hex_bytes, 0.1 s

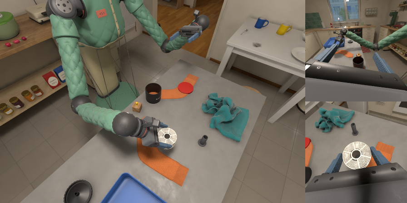R 58 604 291, 76 64 9, 12 0 -99, 83. L 148 423 763, -67 7 -74, -69 28 66, 110. Camera 729, 0 78 62, 100 0 0

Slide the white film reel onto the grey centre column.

8C681E8C48B27F07804C8800800800800800800000
